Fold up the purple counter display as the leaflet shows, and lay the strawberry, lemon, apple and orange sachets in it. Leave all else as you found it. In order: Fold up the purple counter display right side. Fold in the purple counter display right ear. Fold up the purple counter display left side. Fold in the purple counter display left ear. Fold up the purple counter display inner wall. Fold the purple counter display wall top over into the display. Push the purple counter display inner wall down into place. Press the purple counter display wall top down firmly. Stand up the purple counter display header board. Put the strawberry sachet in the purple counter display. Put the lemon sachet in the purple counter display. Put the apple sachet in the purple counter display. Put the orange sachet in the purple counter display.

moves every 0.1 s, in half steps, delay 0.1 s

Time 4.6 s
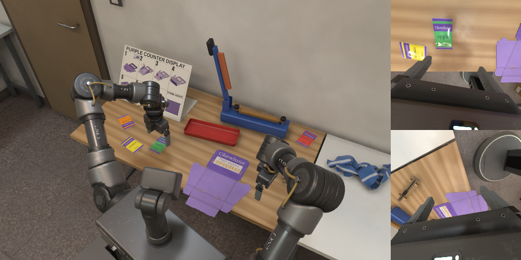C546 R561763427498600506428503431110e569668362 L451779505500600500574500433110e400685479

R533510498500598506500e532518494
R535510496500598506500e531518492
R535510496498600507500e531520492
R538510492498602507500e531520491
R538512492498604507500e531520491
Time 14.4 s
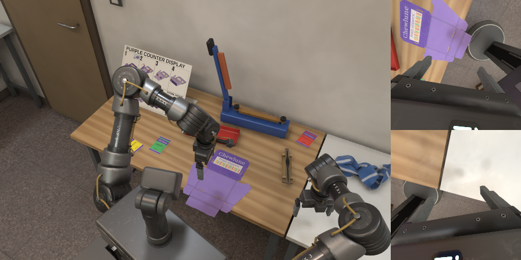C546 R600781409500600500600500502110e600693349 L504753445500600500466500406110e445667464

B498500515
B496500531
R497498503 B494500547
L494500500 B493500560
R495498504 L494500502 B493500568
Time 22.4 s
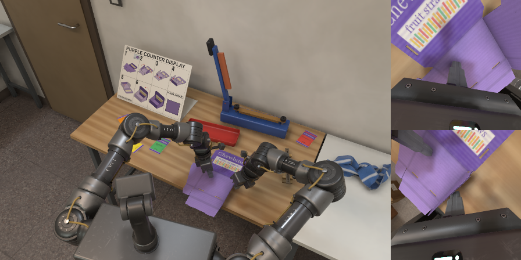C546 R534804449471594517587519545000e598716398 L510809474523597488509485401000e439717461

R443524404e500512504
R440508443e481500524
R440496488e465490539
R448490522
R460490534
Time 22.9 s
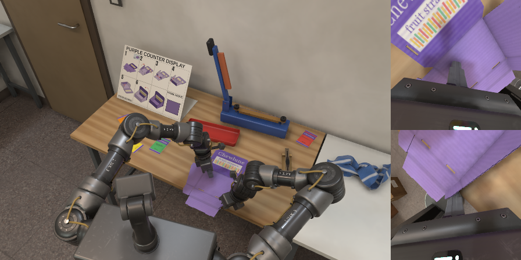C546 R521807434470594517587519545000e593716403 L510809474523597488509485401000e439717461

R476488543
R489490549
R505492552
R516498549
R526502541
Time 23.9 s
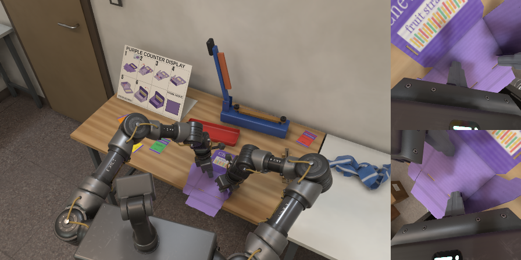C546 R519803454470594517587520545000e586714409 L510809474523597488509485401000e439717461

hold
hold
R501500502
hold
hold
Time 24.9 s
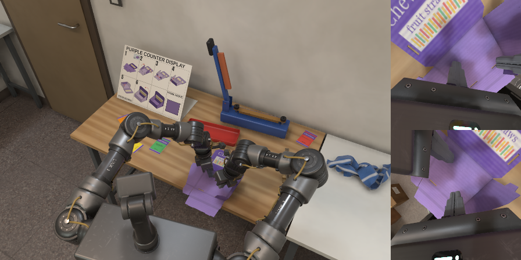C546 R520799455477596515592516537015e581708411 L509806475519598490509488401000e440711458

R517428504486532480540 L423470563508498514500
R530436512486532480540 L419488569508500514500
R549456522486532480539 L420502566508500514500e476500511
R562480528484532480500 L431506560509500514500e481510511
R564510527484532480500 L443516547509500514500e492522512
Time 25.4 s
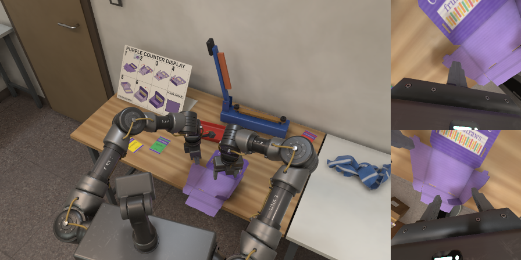C546 R526785457496600508599504510087e571697412 L491801490508600496511495401000e435708460

R556536524487530482500 L459524533508500514500e503528507
R535560514491520486500 L477520519
R518570508e490538523
R507572502e498540518
R500566500
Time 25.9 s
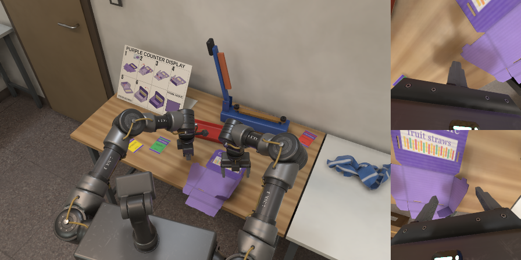C546 R536795462507600499600493493090e567703418 L484805496500600500511500401000e435712461

R497566499
R500564500
R500554500
R500534500
R499516498
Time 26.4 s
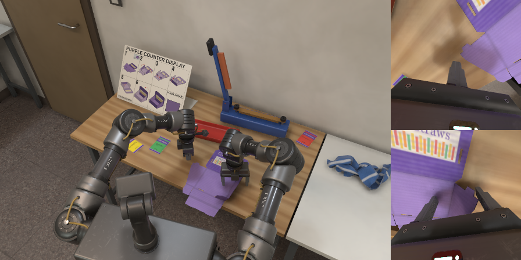C546 R536809462507600499600493494089e567712421 L484804496500600500511500401000e435712461

hold
hold
hold
hold
L500520500
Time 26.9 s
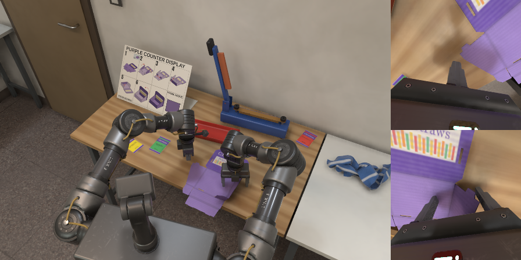C546 R536809462505600500600495493089e568712420 L484804495500600500511500401000e435712461

L501538502
L503540501
L504524500
L511510496
L514502492
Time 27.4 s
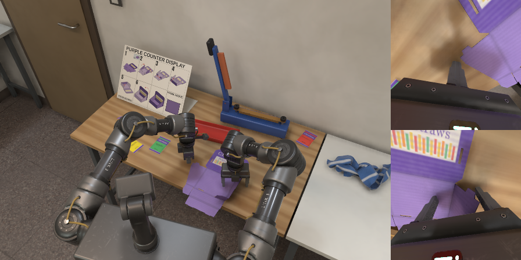C546 R536809462505600500600495493089e568712420 L484810495500600500511500401000e436717462

L515498494
L508492499
L506482500
L507472497
L509466496
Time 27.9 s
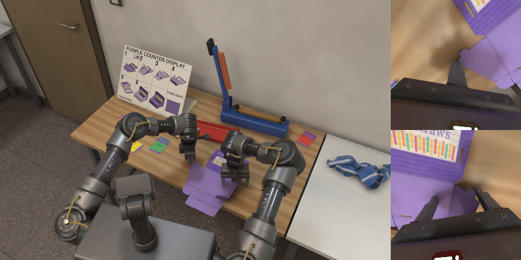C546 R536809462505600500600495493089e568712420 L486808494500600500511500401000e437715461

L513466495
L516466492498500494500
L520468490494500489500
L524470489489500483500
L525474488487500477500
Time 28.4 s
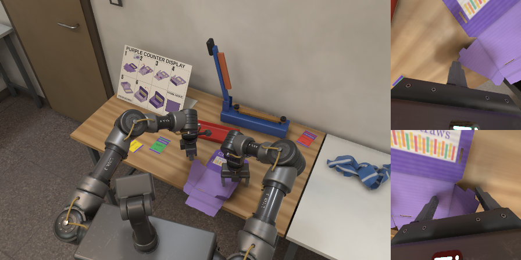C546 R536809462505600500600495493089e568712420 L488800493503600498511498401000e435711460

L530478484486500475500
L532484484486500475500
L537492480486502475500
L538496477486502475500
L541502472489500481500
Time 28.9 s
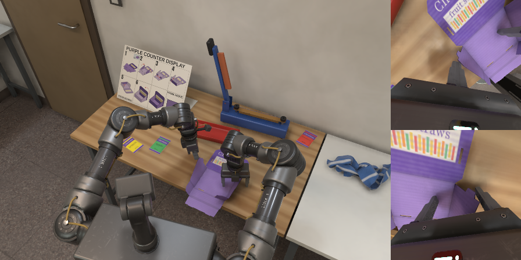C546 R536809462505600500600495493089e568712420 L495796489522597488509486401000e427713464

L544508470491500486500e501514504
L548516469495500493500
L547522472
L542526476
L530524482
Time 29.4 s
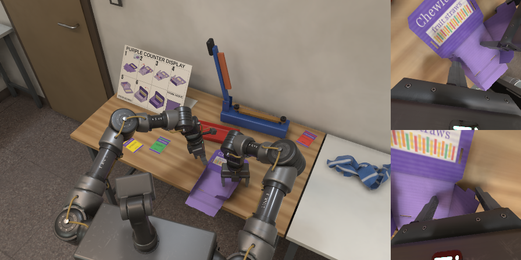C546 R536809462505600500600495493089e568712420 L506799482530594484508480402000e431717464

L496506495
L458488501
L420494492
L404518466
L408540438e395512522
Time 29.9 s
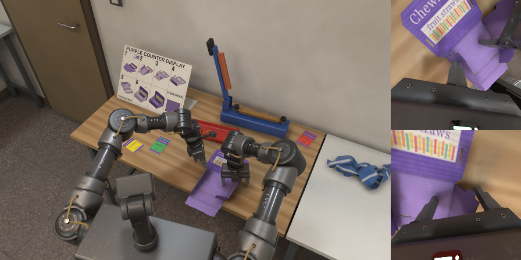C546 R536809462505600500600495493089e568712420 L499800479530594484508481402000e419717467

L423544414e414518515
L435536401e431516509
L449524399e445510506
L482508419
L521496441
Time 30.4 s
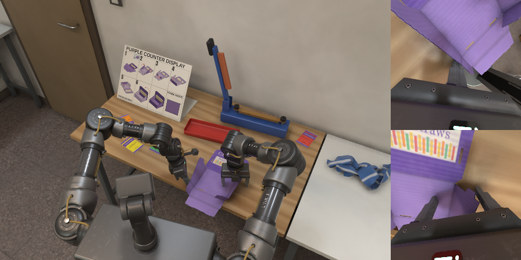C546 R536809462505600500600495493089e568712420 L483807458530594484508481402000e404719469

L546490468
L552490485
L548490503
L546490515
L541494529
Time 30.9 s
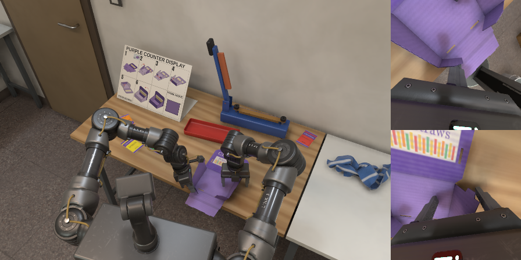C546 R536809462505600500600495493089e568712420 L492805453530594484508480402000e414719468

L534498540
L521502545
L516502541
L525494527e525490493
L540484515
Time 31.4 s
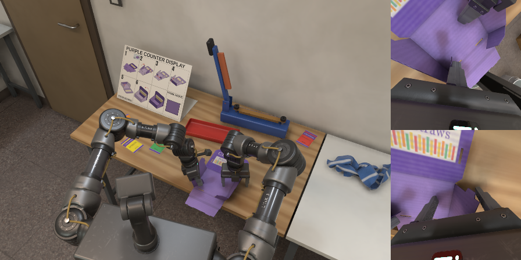C546 R536809462505600500600495493089e568712420 L499805461530594483508480402000e420719467

L536484506
hold
hold
hold
hold
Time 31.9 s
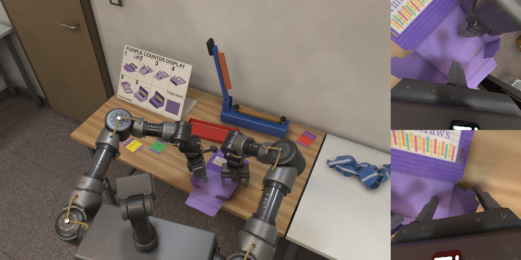C546 R536809462505600500600495493089e568712420 L504802462530594483508480402000e424717466

hold
hold
L501502502
hold
L501502504
hold
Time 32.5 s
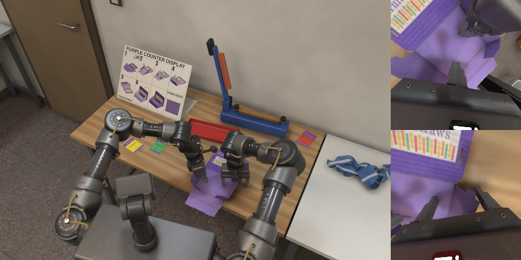C546 R536809462505600500600495493089e568712420 L504802462530594484508480402000e424717466

L499502503
hold
L499490503501496504540
L499466503504488511540
L492442495506484517540
L477430479508482521540
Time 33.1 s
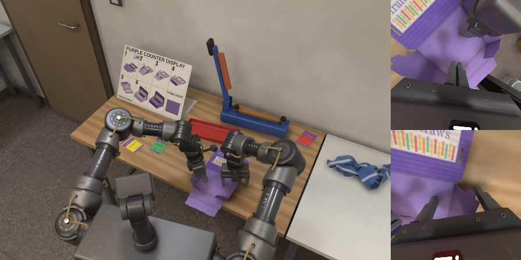C546 R536809462505600500600495493089e568712420 L504799463527595486513482402017e426712464

L460440457508482521540
L445468439510480520540e496448482
L435498428508480521540
L431516424508480522532
L441534435508480521500
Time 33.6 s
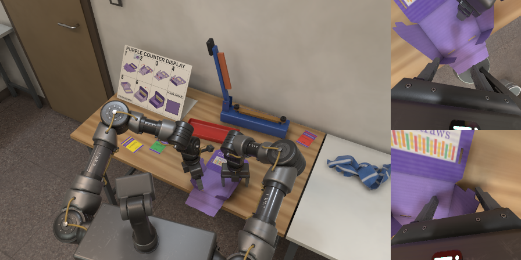C546 R536809462505600500600495493089e568712420 L492790450512599496530493405089e426702460

L456556452508482521500
L470568473506482521500
L483566489507482523500
L493548498506484517500
L498526501
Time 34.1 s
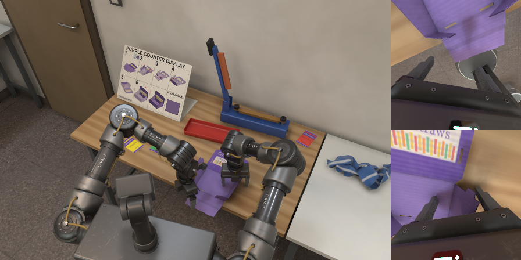C546 R536809462505600500600495493089e568712420 L484802442495600504545505411100e437708459

hold
hold
L500520504e506508500
L502536506
L503538507
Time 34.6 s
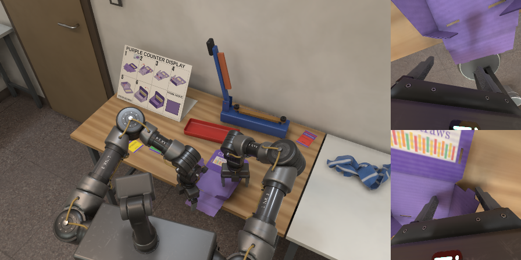C546 R536809462505600500600495493089e568712420 L484806442493600505547507412100e439710459

L503526507
L507512512500500500500
L509504514
L507498512499500498500
L505494509499500496500
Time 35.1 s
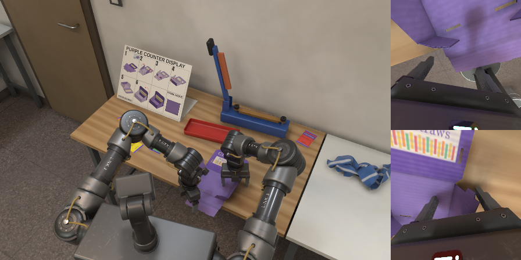C546 R536809462505600500600495493089e568712420 L485811443492600504547507412100e440713459

L504488509497498493500
L505484509497496493500
L507474512497492493500
L508466516499488496500
L510462522501482497500
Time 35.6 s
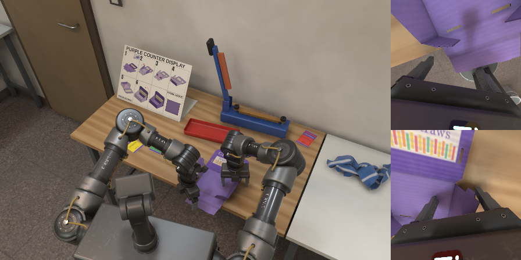C546 R536809462505600500600495493089e568712420 L485807444496600501548503412100e435710460

L512468527504476499500
L512488525504474499500
L510510522502476499500
L510530520500484500500
L510540520
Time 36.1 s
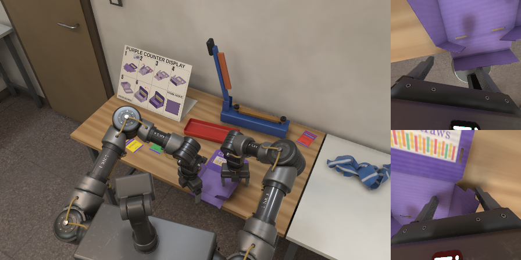C546 R536809462505600500600495493089e568712420 L487803449497600501561503421100e435710461

L508538516
L504532511e507516502
L500520506
hold
L501506504502498499500
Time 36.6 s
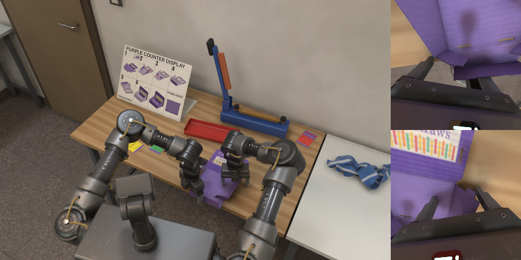C546 R536809462505600500600495493089e568712420 L488810451497600501562503422100e436714461

L501504504
hold
hold
L504500509
L506500511
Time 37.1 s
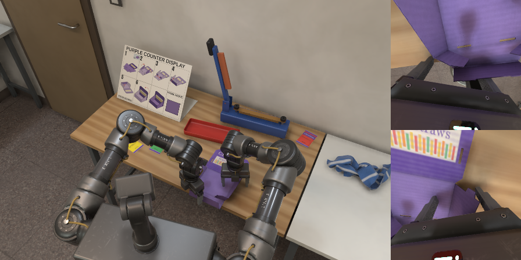C546 R536809462505600500600495493089e568712420 L488810451497600501562503422100e436714461

L507494512500502500500
L507488512502504499500
L511480517500510496500
R499512498499498496495 L515476522497514493500
R495514498 L519474529495522487500
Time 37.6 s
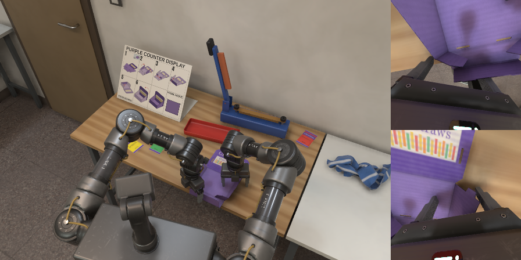C546 R536809462505600501600495493089e568712420 L489807453499600500556501417100e435712461

R489514500497498499484 L523478532494528483500
R487514499 L525486531497534486500
R490514497497500499489 L523492528500538494500
R485514499 L523496521503538497500
R489514498497498499489 L522496518504534499500
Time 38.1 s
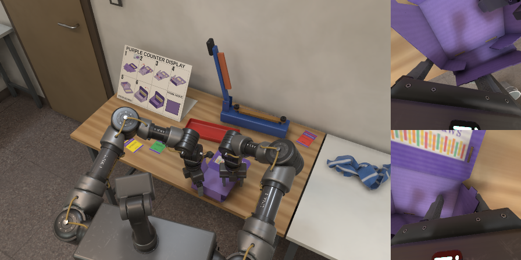C546 R533809462504600501600496493061e567713421 L494804459506600496530494405100e433711461

R485514499498498501500 L519498516504530499500e517488489
R490514497498498501491 L517498517504524499500e519488489
R489514498 L517498517502516499500
R492514497 L517496522502508499500
L515494524
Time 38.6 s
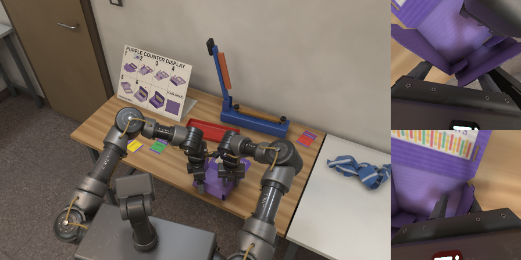C546 R531810462503600501600497493043e567713422 L498803462506600496513495401100e437709459

L514490525
L510482520
L508476514503498501500
L508484514
L508498516501498502500
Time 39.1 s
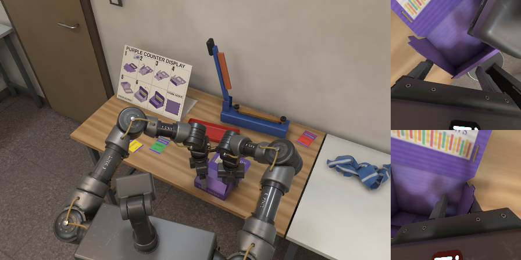C546 R531810462503600501600497493043e566713422 L500799466505600497513497401100e439707458

R495514498 L510506520501498504500
L508504521503496503500
L506508515503496503500
L502512510
hold
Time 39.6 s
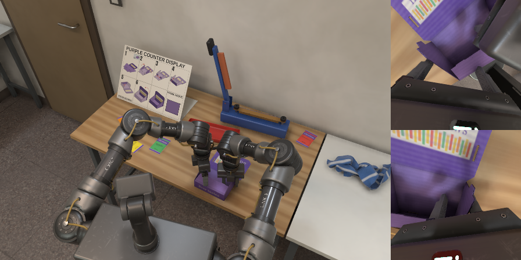C546 R531810462503600501600497493043e566713422 L501799469503600498515497401100e442708456

hold
hold
R495474498e492476497
R495434498e492448486
R494392500e493422475
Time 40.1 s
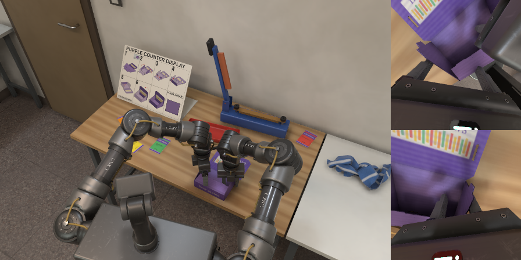C546 R530805462503600500600497493042e566710421 L502799469503600497515496401100e442708457

R497384497500498500500e494424472
R493420492503486501500
R486468486506472504497
R480500480507460506500
R478504481508458505500
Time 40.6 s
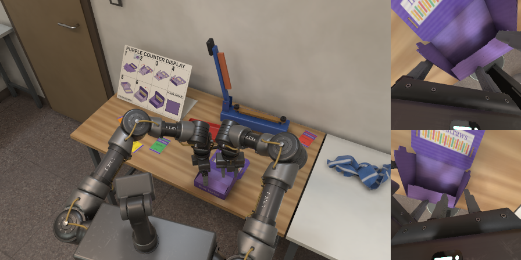C546 R527790459501600504600499509038e567699415 L501799469503600497515497401100e442708457

R479504478508458505500
R479504478508458505500
R479506478508460505500
R478508481509460507500e517496487
R478510481507460508500e517500489
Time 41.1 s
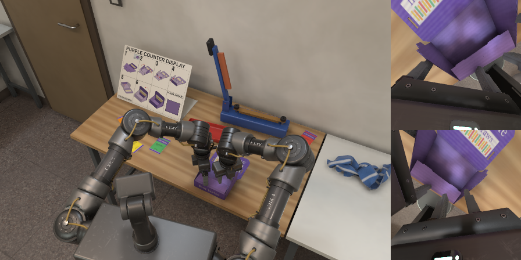C546 R522791454494599510591501542038e572699413 L501799469503600497515497401100e442708457

R480510480507458506500
R480514480508460505500
R480518482508458505500
R484520487509460507500
R488522490509460507500
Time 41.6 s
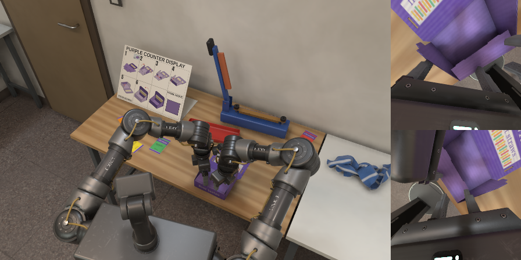C546 R518794450485598513572501570038e576701411 L501799469503600497515497401100e442708457

R493520494509460507500
R495520498507460506500
R498526501504474505500
R498536501503488501500e503522507
R500538500e497520510
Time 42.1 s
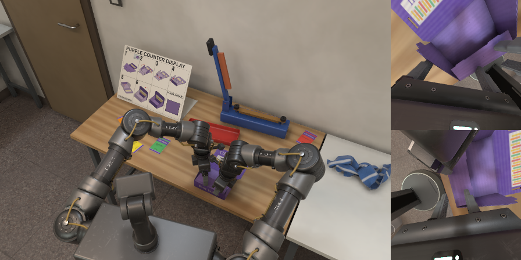C546 R516800449478596514552500585038e581707411 L501800469503600497515497401100e442708457

R499538498500500500482
R499532496 L499502498
R499526496500500500469 L500498500
R496516495 L500496500
R496510495 L500496500
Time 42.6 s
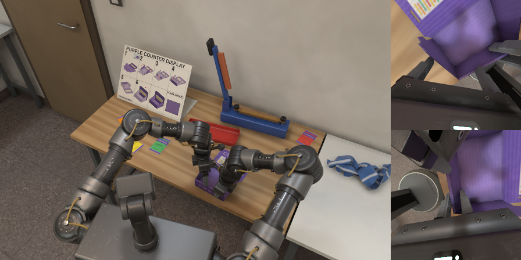C546 R516806448478596514552499586015e580711412 L502799469503600498515498401100e442708456

hold
hold
hold
hold
R500508500 L500508500
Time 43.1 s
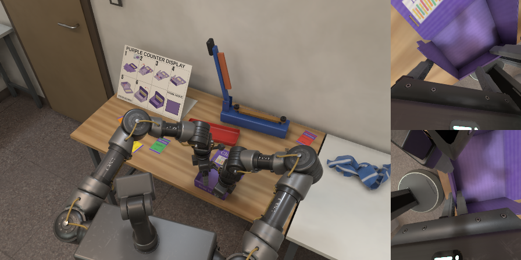C546 R516806448478596514552499585007e580711413 L502799469503600499515498401100e442708456

L500516500
R500508500 L500518500
R500508500 L498520501
R500510500
R501512502 L499520503
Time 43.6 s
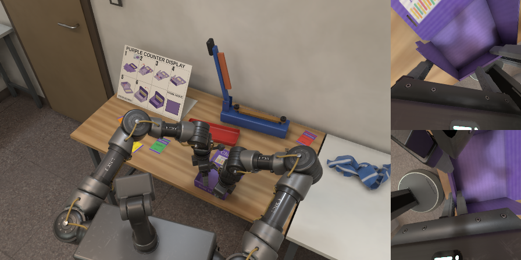C546 R516806448478596515552499585007e580711413 L501800469504600497515496401100e442709457

R501512502
R501512502497500499515
hold
hold
hold
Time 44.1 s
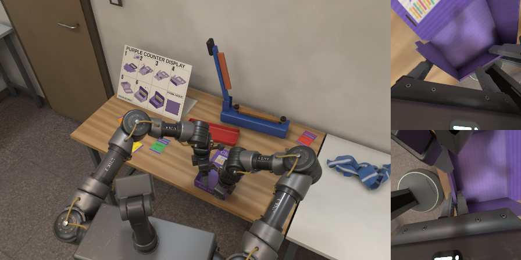C546 R516808448478597514552499585022e580712413 L501800469504600496515495401100e442709457

R501502502
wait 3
R501484502 L500494500
R501468502 L498470501
R501454502 L501444502e496454484
R501450502 L500434500504500499500
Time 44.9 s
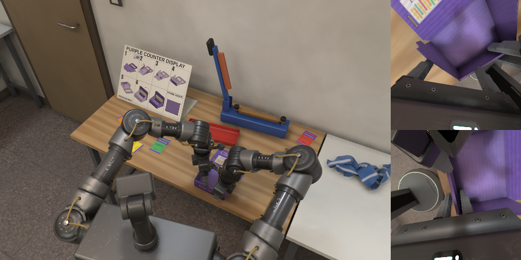C546 R516805448478597514552500585022e580709412 L501797469503600497515497401100e442706456

R510438522 L503448497504502494500
R523432551500502500500e496456482 L507470495502506489460
R538452584503514497500e485466495 L515488490503508484460
R550480605505526492478 L522494485502508482460
R556500616508536488500 L525500480503508484500
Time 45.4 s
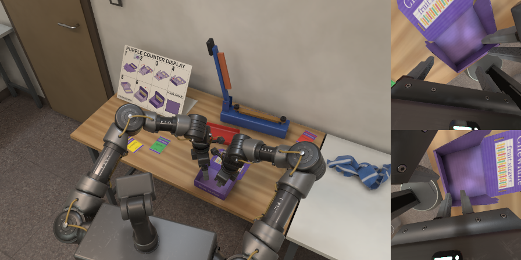C546 R521792459480597516556498583022e578702410 L503788468511599500511498401093e437701456

R560504619510538488500 L523502481503508484460
R560506619510538488500 L521504481503508484460
R558506615510536486500e445516540 L516508485502508482460
R549506597508532488500e447514535 L510526492502504489460
R540508577507526491500 L503548497502502493470
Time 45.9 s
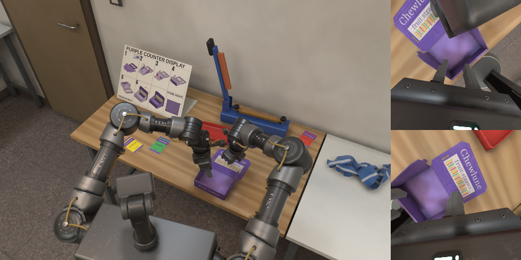C546 R535792486496597526577487562000e567705419 L508789464524597501505499400023e432704459

R531510561506520493500 L500564500
R533512558506520493500 L500568500
R537522569507526491500 L500572500e512546510
R540532577508532488500 L500574500e514544508
R532546563510536486500 L500560500500500500500
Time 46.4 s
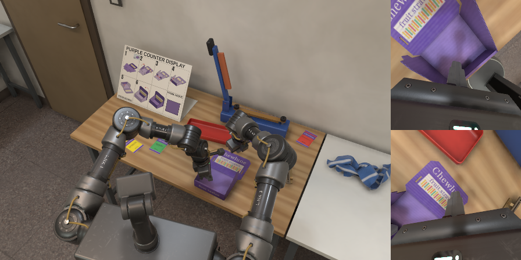C546 R543795502507595530587479546000e556713426 L509804464525597501505500400000e434714462

R523550538510534486500 L500538500
R512536515507524491500 L499516498
hold
R501504504
hold
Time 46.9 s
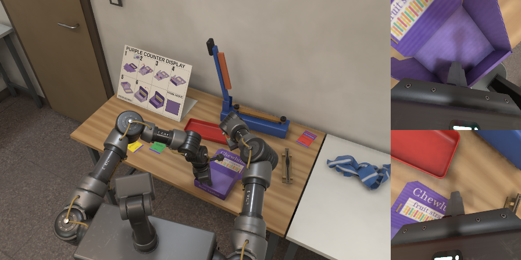C546 R547803509520593532592471527000e549720430 L509809464526597502505500400000e434717463

hold
hold
R499522498
R499538496
R496542495
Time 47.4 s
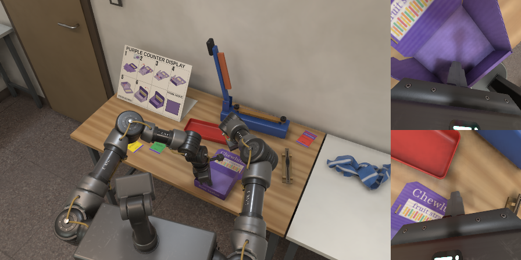C546 R546806508519593532592471527000e549722430 L509809464526597502505500400000e434717463

R496526495
R494514489
R492504486
R493500488
R495492491
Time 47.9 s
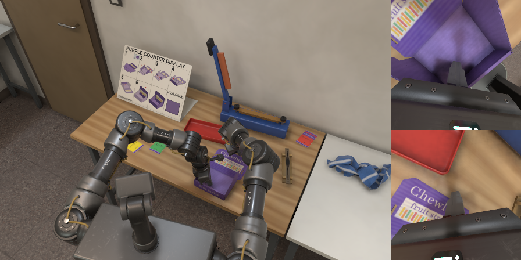C546 R545809506520592533592471527000e551723430 L509809464526597502505500400000e434717463

R497478497
R496464495
R495454491494500502500e493462494
R491448488489500506500
R487444482485500510500
